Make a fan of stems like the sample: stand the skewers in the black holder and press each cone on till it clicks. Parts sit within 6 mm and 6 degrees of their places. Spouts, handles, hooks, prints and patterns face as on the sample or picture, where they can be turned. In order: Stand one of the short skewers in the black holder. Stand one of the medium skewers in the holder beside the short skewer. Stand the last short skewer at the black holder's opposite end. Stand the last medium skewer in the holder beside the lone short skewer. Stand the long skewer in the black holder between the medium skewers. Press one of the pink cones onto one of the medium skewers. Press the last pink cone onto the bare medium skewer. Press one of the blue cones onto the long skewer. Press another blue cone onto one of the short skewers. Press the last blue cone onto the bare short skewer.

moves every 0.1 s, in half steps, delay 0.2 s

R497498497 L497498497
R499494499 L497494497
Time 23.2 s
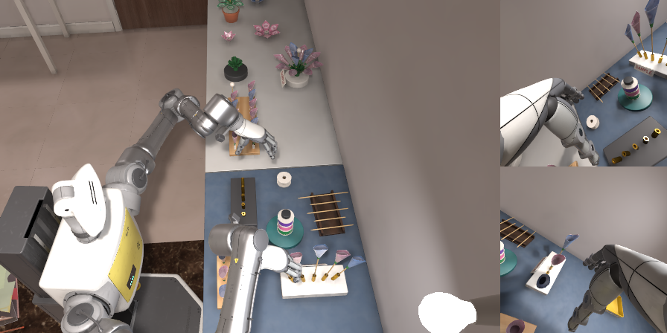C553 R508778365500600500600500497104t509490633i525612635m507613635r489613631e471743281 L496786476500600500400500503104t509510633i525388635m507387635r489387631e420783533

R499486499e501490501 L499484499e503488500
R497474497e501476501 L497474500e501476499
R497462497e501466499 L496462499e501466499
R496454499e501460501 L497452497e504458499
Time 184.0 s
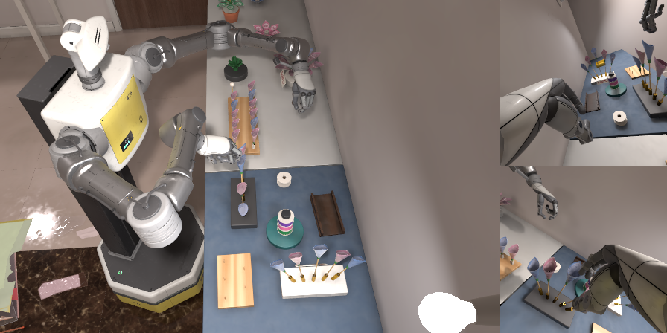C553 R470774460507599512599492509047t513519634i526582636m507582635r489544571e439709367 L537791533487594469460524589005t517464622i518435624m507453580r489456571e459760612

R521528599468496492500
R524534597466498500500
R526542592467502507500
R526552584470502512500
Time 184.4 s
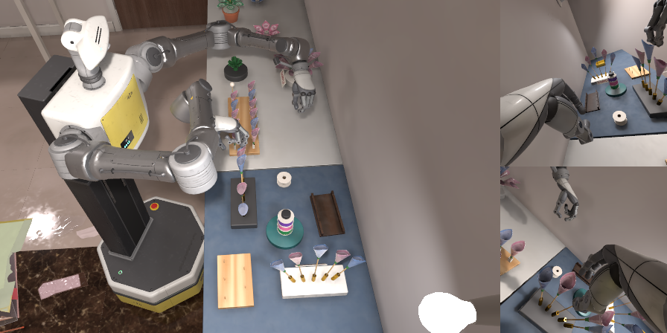C553 R477781485515598486598488516047t513519634i526582636m507582635r489544571e458708402 L537792534487594469460524589005t517464622i518435624m507453580r489456571e459760612

R522560571473502515500
R515556547481502512500
R507546524489502508500
R503542500496500504500
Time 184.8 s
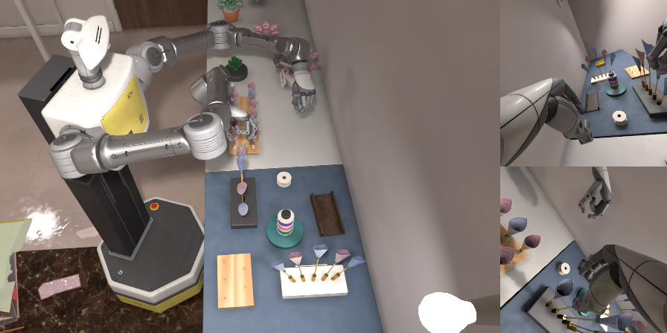C553 R482793501504593463599502515047t513519634i526582636m507582635r489544571e462713432 L537792534487594469460524589005t517464622i518435624m507453580r489456571e459760612

R499542484
R496546476
R496546476500500500500
R499544479e503534486
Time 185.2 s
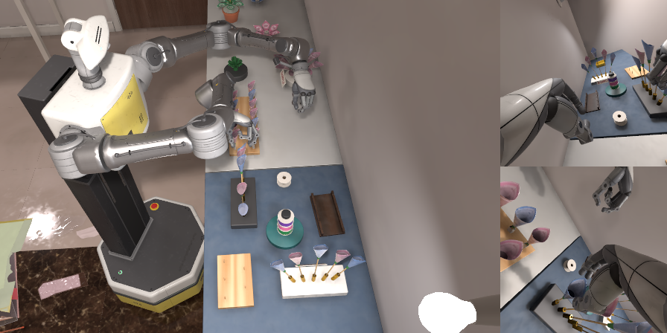C553 R483803501501592460599505515047t513519634i526582636m507582635r489544571e463719438 L537791533487594469460524589005t517464622i518435624m507453580r489456571e459760612

R497538483
R497520489
R497504494
hold
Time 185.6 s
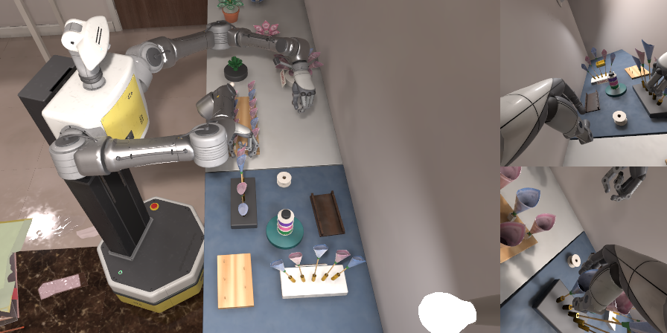C553 R483812497501592460599506515047t513519634i526582636m507582635r489544571e463726435 L537792534487594469460524589005t517464622i518435624m507453580r489456571e459761612

hold
R497498497501500499500t500502500i500497500m499498500
Rt501505500i500494500m499495500
Rt501505500i500494500
Rt501505500i500493500m500495500
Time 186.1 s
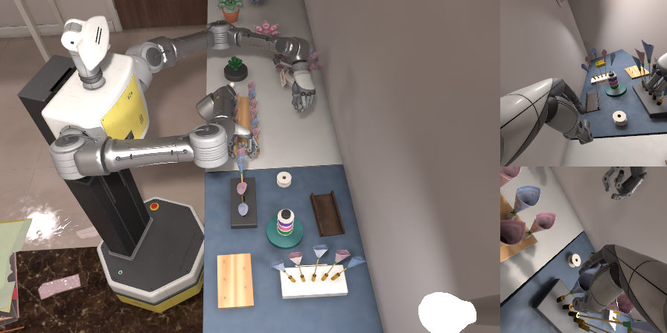C553 R483812497501592460599505515047t513519634i526582636m507582635r489544571e464726434 L537791534487594469460524589005t517464622i518435624m507453580r489456571e459761612

Rt501504500i500493500m500495500
Rt501504500i500493500m500495500
Rt501504500i500493500m500495500
R497498497501500499500t501504500i500493500m500495500
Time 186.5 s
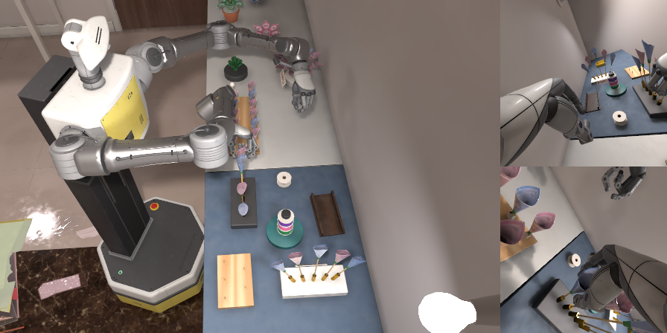C553 R483812496502592460599505515035t514524634i526574636m506576635r489544571e464726434 L537791534487594469460524589005t517464622i518435624m507453580r489456571e459761612

R497498497502512493500t501504500i500493499m500495500
R497498497502522490500t501505500i500493499m500495500
R497498500500516494500t501505500i500494500m500495500
Rt500499500i500499500m500495500
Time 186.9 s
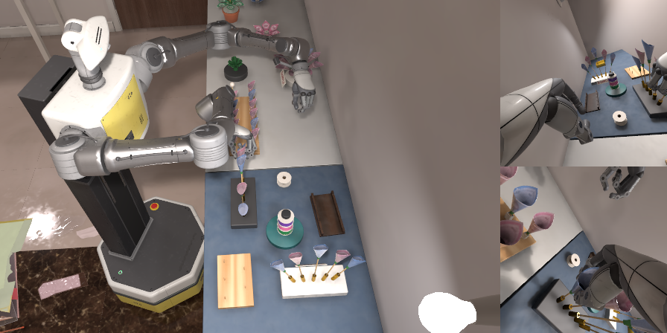C553 R483812496502592461599503511021t515529634i526564636m506569635r489544571e464726435 L537791534487594469460524589005t517464622i518435624m507453580r489456571e459761612

Rm500495500
Rm500495500
R497498497500502497500t500501500m500495500
R499498499500510494500m500495500
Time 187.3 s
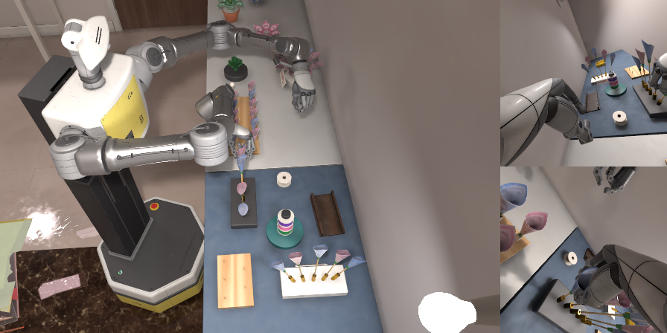C553 R483812496501592461600500504018t515529635i526563636m506563635r489544571e463727437 L537792534487594469460524589005t517464622i518435624m507453580r489456571e459761612

R499498499500516492500t501508499i499497499m500499499r500500499
R499498499500512494500t501513497i499495498m500498498r500500497
Rt501514496i499494498m500497497
R497498497t501513497i499493498m500494497r500500497
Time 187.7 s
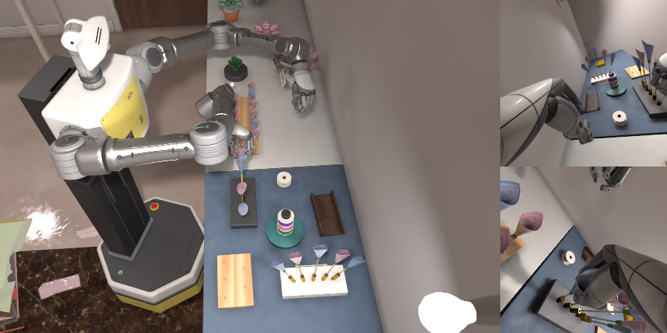C553 R483812496502592461600497497017t515528635i526562636m507560636r489544571e463727439 L537791534487594469460524589005t517464622i518435624m507453580r489456571e459761612

Rt501511497r500500497
Rt501508498i499494498m500495498
Rt500503499i499499499m500499499r500500501
Rt500501500i500501500m500501500
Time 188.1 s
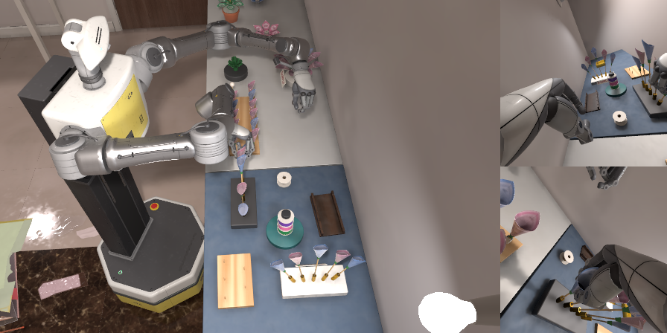C553 R483812496502592461600496495014t515531634i526562636m507561635r489544567e463728439 L537791534487594469460524589005t517464622i518435624m507453580r489456571e459761612

Rt500500499i500502500
Rt500499500m500501500
Ri500501500m500501500
Rt500497500i500503500m500504500
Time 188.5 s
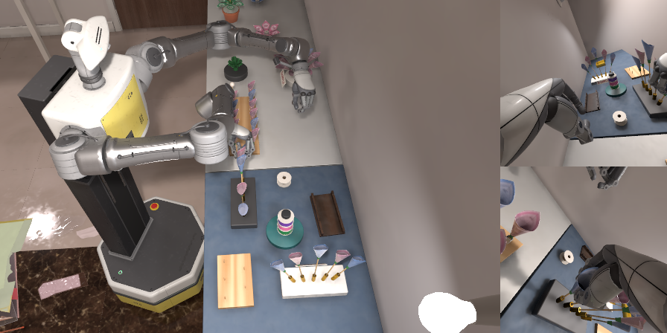C553 R483812496502592460600496496017t515529634i526563636m507562635r489544568e463728439 L537791534487594469460524589005t517464622i518435624m507453580r489456571e459761612

Rt499495500i500508500m500509500r500500501
Rt499492500i500512500m500513500r500500502
Rt499491500i499514500m500514500r500500502
Rt499492500i499511500m500512500r500500502
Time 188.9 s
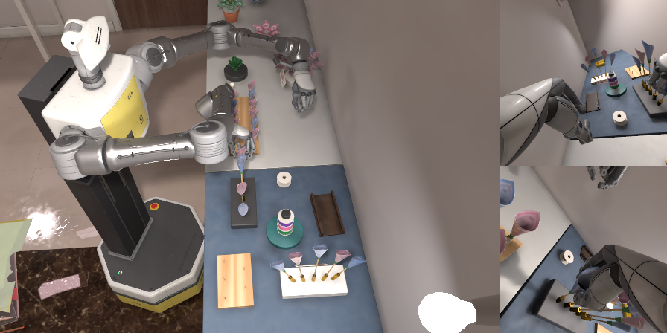C553 R483812496502592460600496496024t515527634i526566635m507566635r489544569e463728439 L537791534487594469460524589005t517464622i518435624m507453580r489456571e459761612

hold
Rt500499500i500503500
Rt500501500
Rt500502500
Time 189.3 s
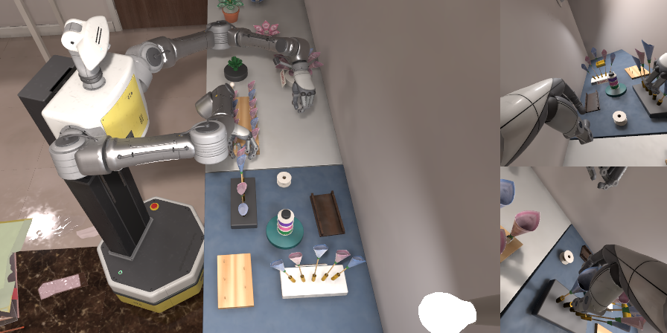C553 R483812496502592460600496496049t513517634i525582635m507582635r489544571e463728439 L537791534487594469460524589005t517464622i518435624m507453580r489456571e459761612

hold
Rt500501500
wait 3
R497496500
R498480507
R498464513
R498456516
R500456517501502499500
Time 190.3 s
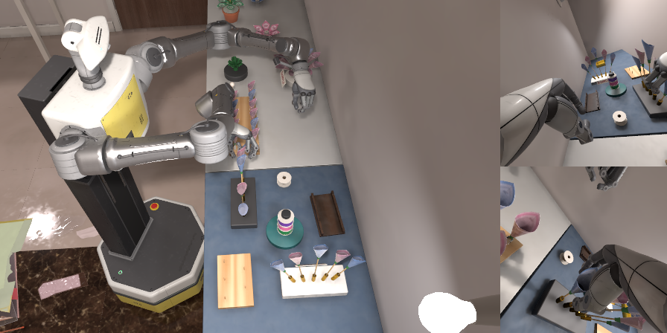C553 R483811497502592461600496496047t513519634i526582635m507582635r489544571e463727440 L537792534487594469460524589005t517464622i518435624m507453580r489456571e459761612

R501458518500502494500e497486514
R498460518500504492500e495484521
R486446517500504489500e488446534
R469428517500504486500e481418538
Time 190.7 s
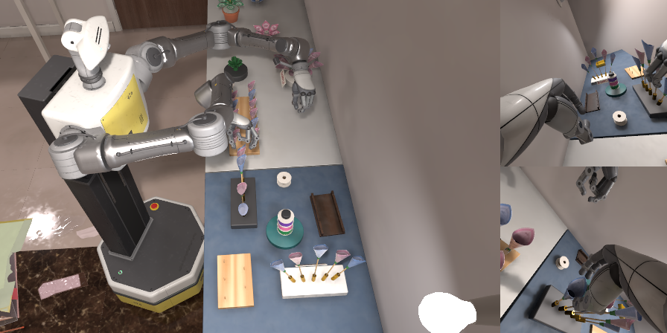C553 R484803500503592461600495495047t513519634i526582635m507582635r489544571e463722442 L537791534487594469460524589005t517464622i518435624m507453580r489456571e459760612

R453418515
R443418510500500500500e489456508
R443422508498498507500e493468498
R448428506498498513500
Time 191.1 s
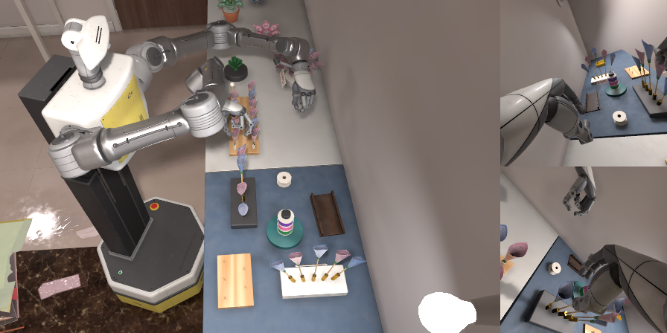C553 R478787505510591461599486492047t513519634i526582635m507582635r489544571e459707449 L537792534487594469460524589005t517464622i518435624m507453580r489456571e459760612

R459442509500496514500
R472458511500496511500
R484478507
R494492500500500503500
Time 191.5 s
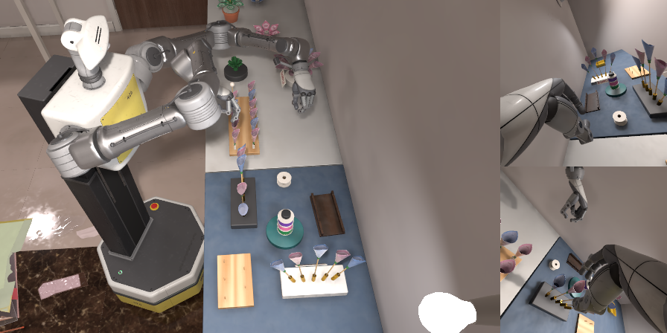C553 R468772507504592461600493494047t513519634i526582635m507582635r489544571e458700448 L537792533487594469460524589005t517464622i518435624m507453580r489456571e459760612

R497498497
hold
hold
hold
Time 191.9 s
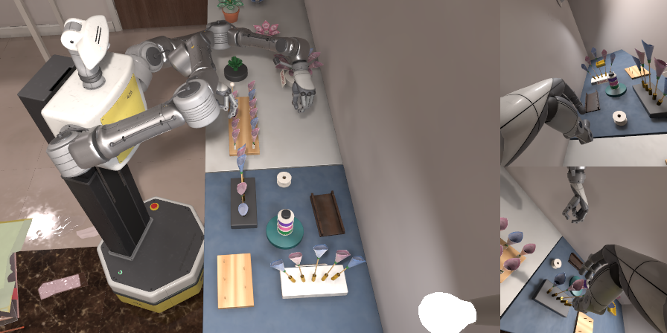C553 R466769508502592461600496495047t513519634i526582635m507582635r489544571e457699448 L537792534487594469460524589005t517464622i518435624m507453580r489456571e459760612

hold
hold
hold
hold
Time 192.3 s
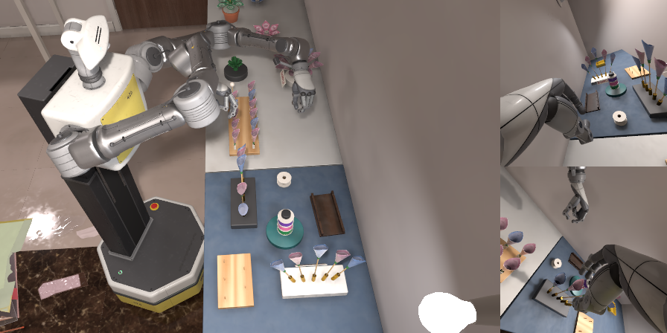C553 R466769508502592461600496495047t513519634i526582635m507582635r489544571e457699448 L537791534487594469460524589005t517464622i518435624m507453580r489456571e459760612

hold
hold
hold
hold
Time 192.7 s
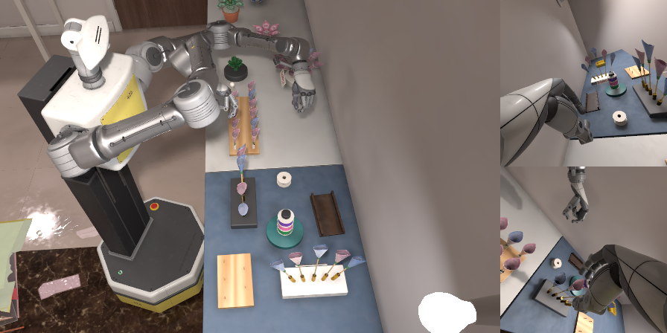C553 R466769508502592461600496495047t513519634i526582635m507582635r489544571e457699448 L537792534487594469460524589005t517464622i518435624m507453580r489456571e459760612

done
